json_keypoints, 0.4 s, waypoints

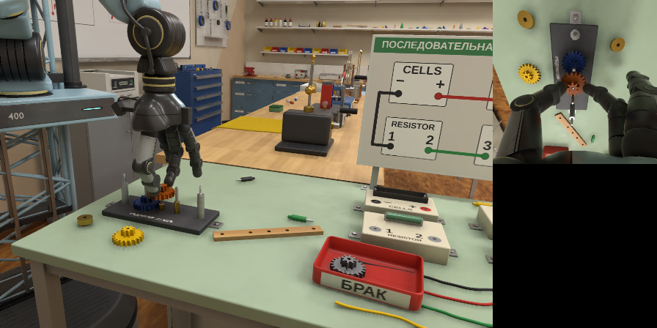R 661 34 896, -1 0 -100, -35 93 0, 29, tips 0 -27 176, 30 99 175, 0 25 178, -30 94 176. Camera 1235 -384 1148, -62 73 -29, 76 65 3
{"arm": {"points": [662.4, 34.4, 1016.0, 669.9, 11.4, 895.9, 652.5, 57.1, 896.1], "thumb": [0.0, -27.0, 175.9], "index": [30.3, 99.4, 174.9], "middle": [0.0, 25.2, 178.4], "ring": [-30.3, 94.2, 175.9]}}

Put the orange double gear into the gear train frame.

{"arm": {"points": [662.0, 34.4, 1006.0, 667.0, 18.4, 886.0, 655.4, 50.1, 886.0], "thumb": [0.0, -21.9, 174.3], "index": [30.3, 99.2, 175.0], "middle": [0.0, 16.2, 175.8], "ring": [-30.3, 94.3, 175.8]}}
